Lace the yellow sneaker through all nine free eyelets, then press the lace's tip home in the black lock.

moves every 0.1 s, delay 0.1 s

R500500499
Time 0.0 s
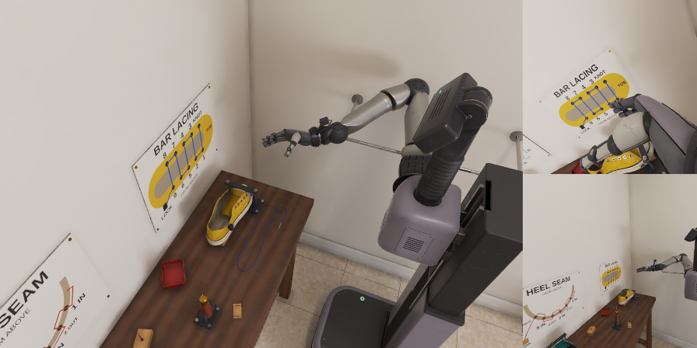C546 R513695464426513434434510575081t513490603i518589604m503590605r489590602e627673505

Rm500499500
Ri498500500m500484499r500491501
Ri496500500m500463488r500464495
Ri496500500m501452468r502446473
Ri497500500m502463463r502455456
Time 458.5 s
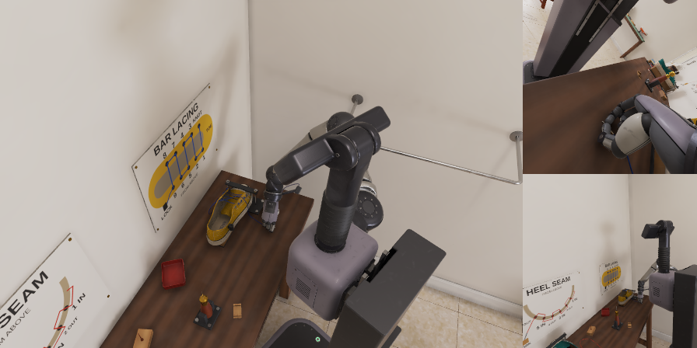C546 R511775443500600500476500403000t515531590i516544591m506538553r491537547e561675463

Rt499487501i498516500m500499504r500499503
Rt499485500i498516500r500497505
Rt499486500i498515500m500500505r500498505
Rt499490500i499509500m500500505r501499505
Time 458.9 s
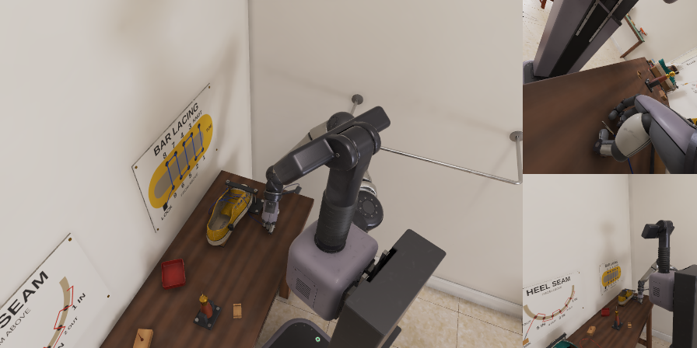C546 R511775443500600500476500403019t514517590i514560591m506537557r491534551e561675463

Rt500499500i500502500m500499506r501500504
Rt500504500i500496500m500499504
Rt500510498i501490498m500500499r500500499
Rt501513497i502488496m500500497
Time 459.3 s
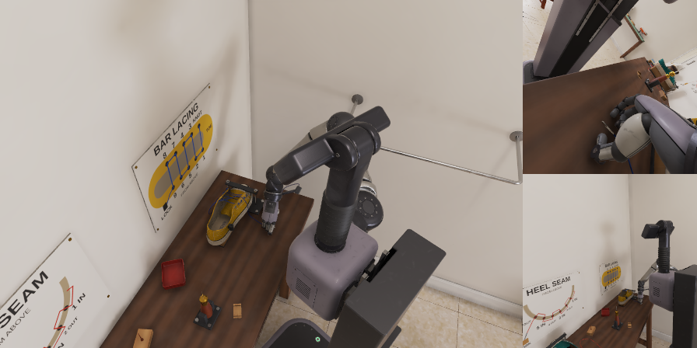C546 R511775443500600500476500403017t514518590i514559590m506537561r492534555e561675463

Ri502490497
Rt501508498m500500497r500500498
Rt500494503i499506504m500500503r500500502
Rt499493503i498508504
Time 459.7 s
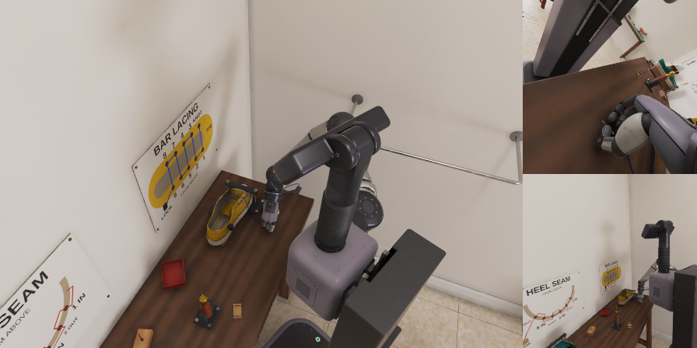C546 R511775443500600500476500403002t515528588i516550588m506537558r492534552e561675463

hold
Rt500497501
hold
R499499499
R497498500i500502501
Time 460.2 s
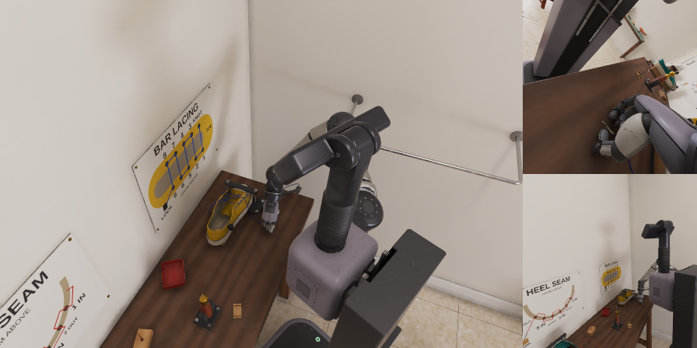C546 R511775443500600500476500403013t514522591i514557591m506537562r492534555e561675463

R492497500
R488498501
R488498501i500499500
R490499500
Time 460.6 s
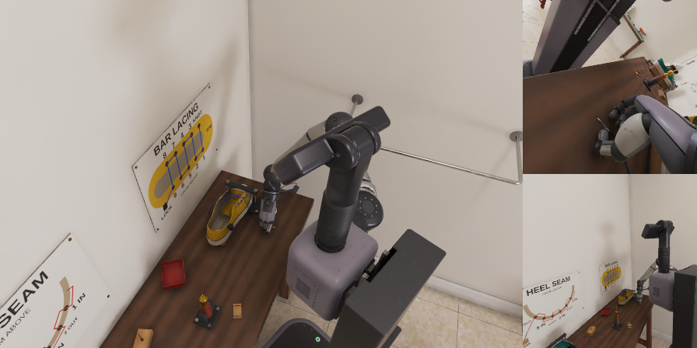C546 R508774444500600500476500403014t514521591i514559592m506537562r492534555e559675463

hold
hold
R499499500
hold
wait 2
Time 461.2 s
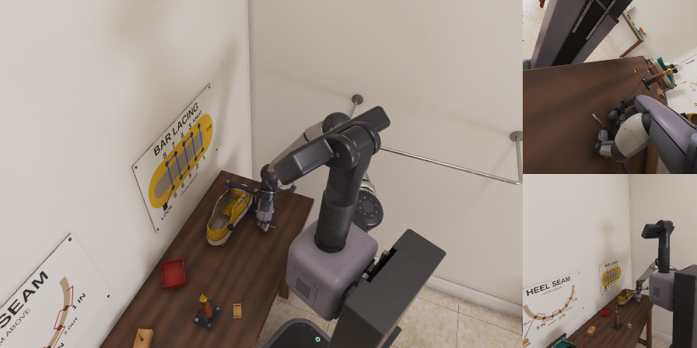C546 R507774444500600500476500403013t514521591i514557592m506537562r492534555e558675463

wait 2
R500500499500503500500t500502499i500498499
R501501499500506500500t500506498i501494498m500500499r500500499
R501501500501508500500t500502499i500498499m499500500r500500501
R502501500501509500500t500506498i501494498m500500499r500500499
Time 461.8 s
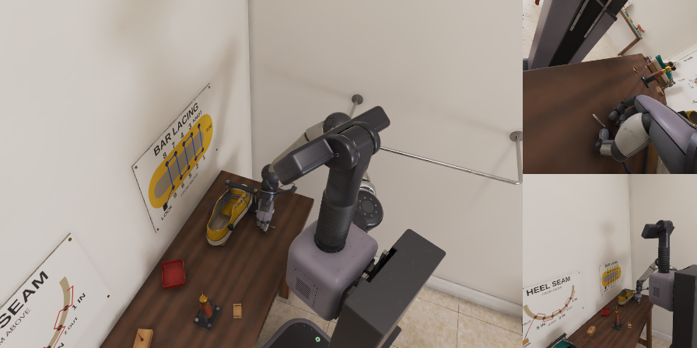C546 R507774444500600500471500404008t514525590i515554590m506537561r492534555e559675463

R501501500500509499500t500500501i500500501m500500501r500500501
R502502499500508499500t500501500i500497500
Rt501506498i501493498m500500498r500500498
Rt500499501i500501501m500500501r500499500
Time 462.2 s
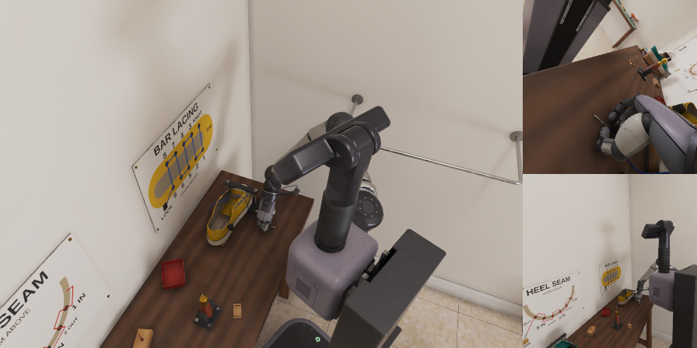C546 R508775444501600500462500408004t514527589i515551590m506536562r492534555e561675463

R500500499500501500500i499504501r500500501
Rt500500502i500499502
Rt500503501r500500501
Rt500504500
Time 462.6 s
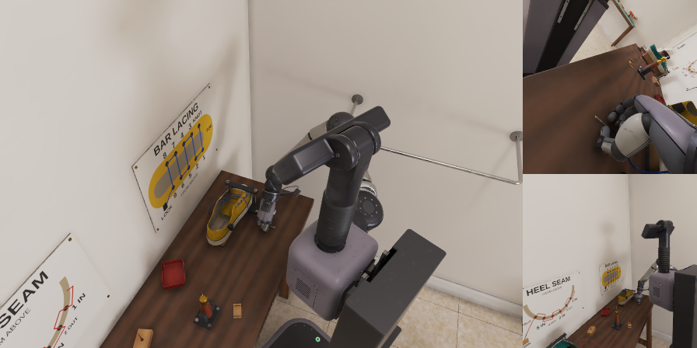C546 R508775444500600500461500408002t515528590i515549591m506536563r492534556e561675463

Rt500505500i500496501
Ri500496500
Rt500503500i500496500
Rt500503500i501496500
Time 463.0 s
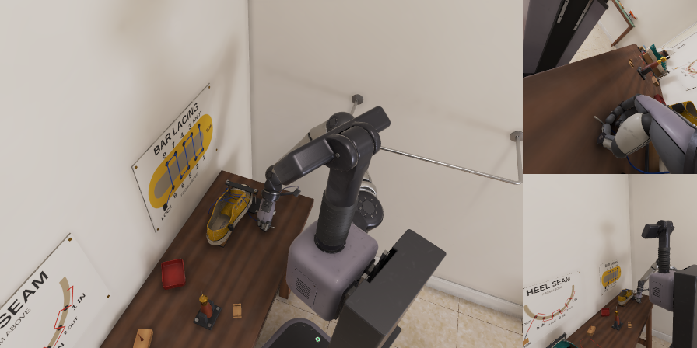C546 R508775444500600500461500408000t515532590i516545591m506536563r492534556e561675463

Rt500500499i500499499
Rt500502498i500497498m500500498r500500498
Rt500504498i500496498
Rm500500497r500500498
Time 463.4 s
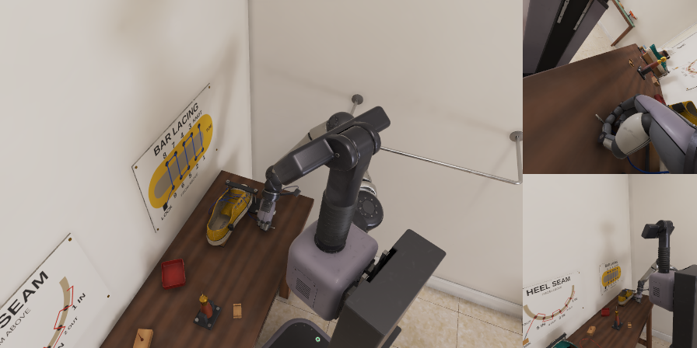C546 R508775444500600500461500408000t515533590i516544591m506536561r492534554e561675463

Ri501496499r500500498
Rt501505498i501495498m500500498
Rt501506497m500500498r500501498
Rt501507497i501494497m500500498
hold
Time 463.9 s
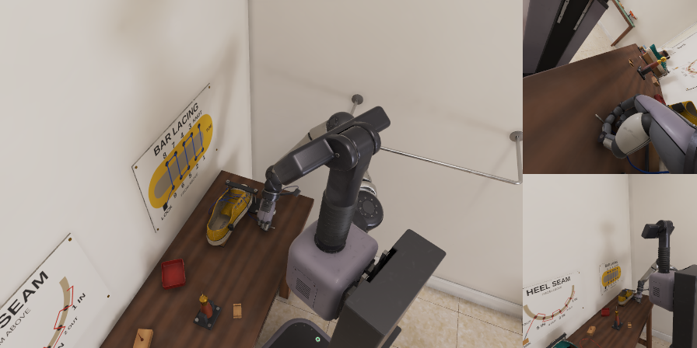C546 R508775444500600500461500408000t515533590i516544591m506537558r492535552e561675463

Rt501508496i501493496m500500498r500500498
hold
Rt501509495i501491495
hold
Rt502511494i502490494m500501499r500501499
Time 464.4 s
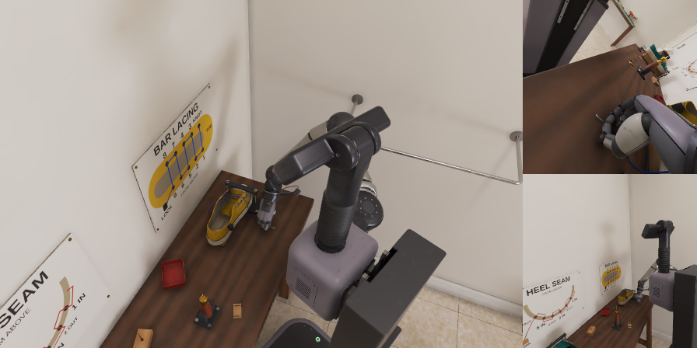C546 R508775444500600500461500408000t515533590i517544591m506537556r492534550e561675463

hold
Rt501512493i501489493m500501498r500501499
hold
R499501500t502513492i502488492r500500499
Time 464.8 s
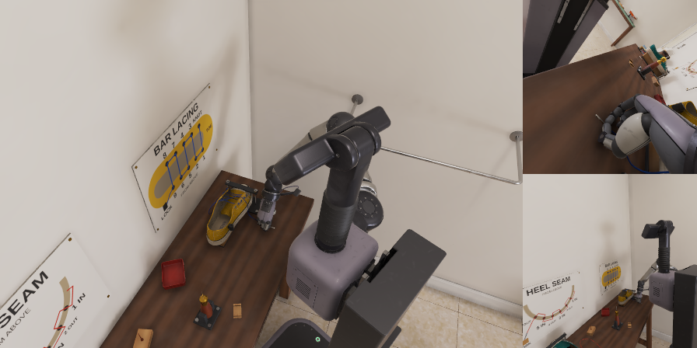C546 R508775444500600500461500408000t514533591i516544591m506538555r492536549e561675463

hold
Rt502514491i502487491m500500499r500501498
hold
hold
R500493499
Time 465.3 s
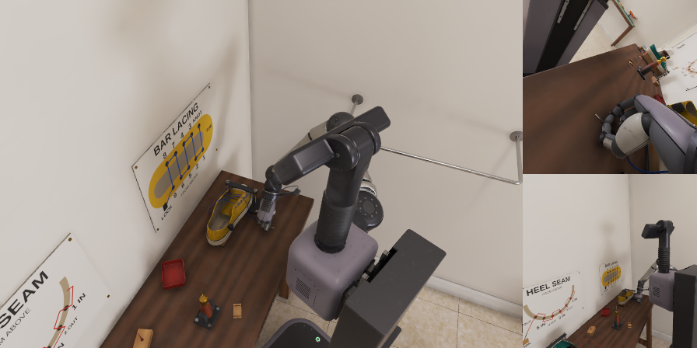C546 R508775444500600500461500408000t515533591i517544591m506538554r492536547e561675463

R500485499
R498475500500498502500
R497467500500496503500e510481495
R493456501499492504500e510477493
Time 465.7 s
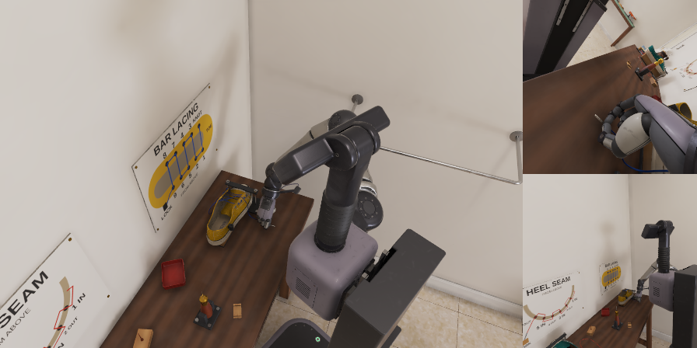C546 R507769444499600500462500408000t515533591i517543592m506538554r492537547e564670462

R489446502497489504500
R483442504496491502500
R478442506495495498500
R469449509496500496500
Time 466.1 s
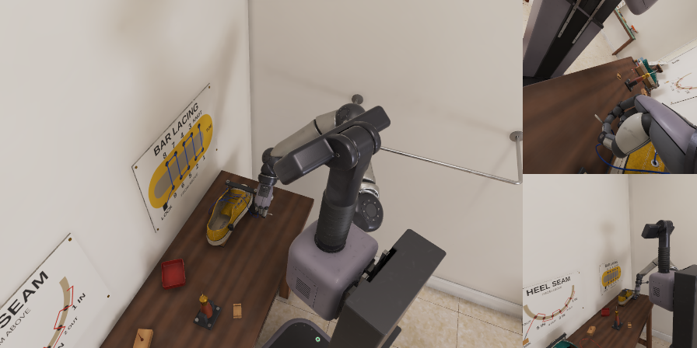C546 R503751445496600497472495404000t515533591i517543592m506538554r492537547e565662459

R462457512497503496500
R457466513499506497500
R456474513499508497500
R456483510499509498500
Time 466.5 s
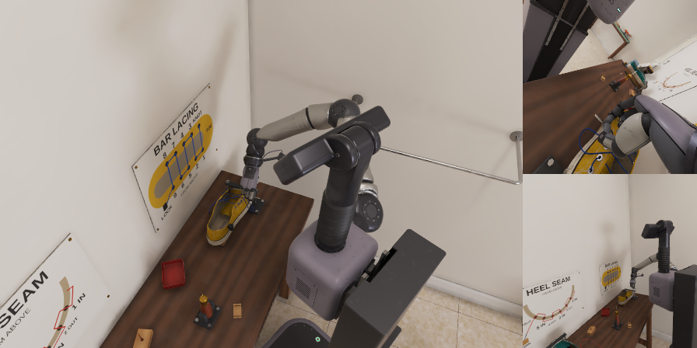C546 R490736450500600494468494406000t515533591i517543592m506538554r492537547e555659457

R457493506498509498500
R461502496496507496500
R467509487494505495500
R475513482493503494500
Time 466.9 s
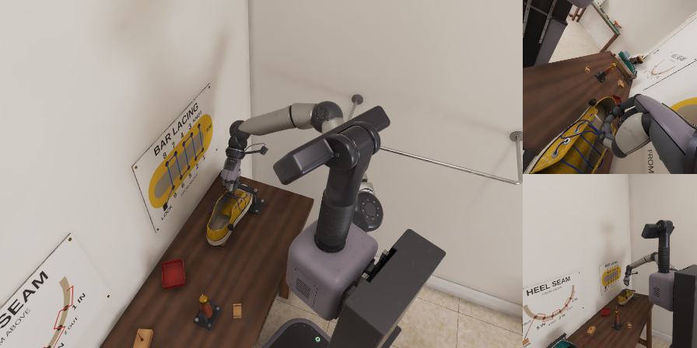C546 R476734451504599490458492409000t515533591i517543592m506538554r492537547e543662456

R483515483494501495500
R491515489496500497500
R496514494
R499509497
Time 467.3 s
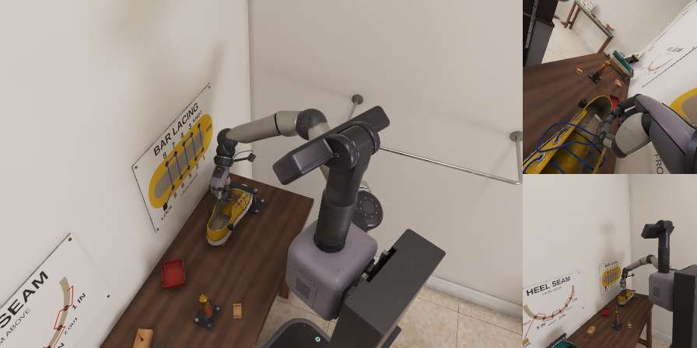C546 R470739446509598483457488411000t515533591i517543592m506538554r492537547e536667455

hold
hold
hold
hold
hold
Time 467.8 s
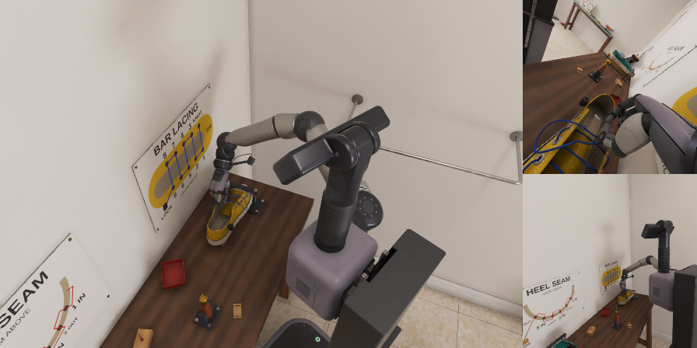C546 R470741446509598483457488411000t515533591i517543592m506538554r492537547e536668455

hold
R500500499
R500502499
R500504500
R501505500
R501505500500499499500
R501506499
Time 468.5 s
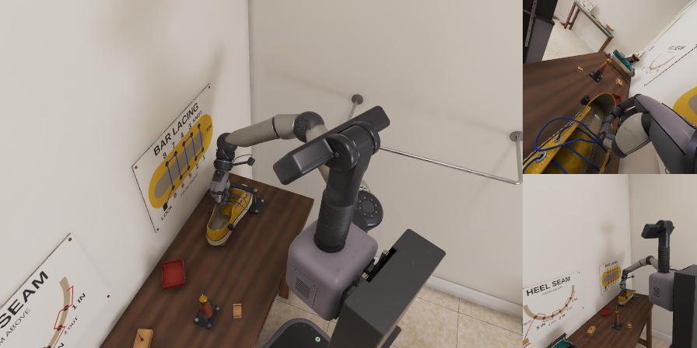C546 R470743446509598483457488411000t515533591i517543592m506538554r492537547e535669455

R500506499
R500506499499499500500
R501505500
R502505499
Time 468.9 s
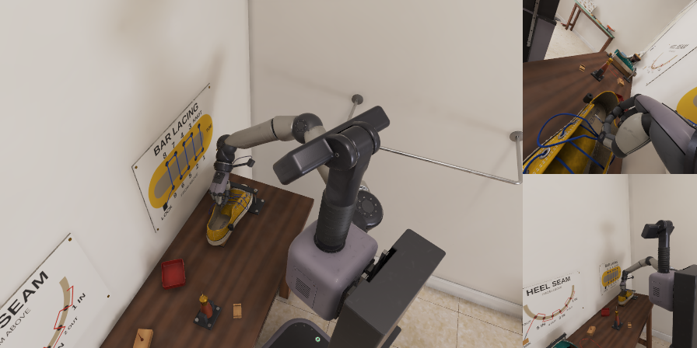C546 R470745446510598482458488410000t515533591i517543592m506538554r492537547e535671456

R502503499
R504501498
R505500497
R506499496
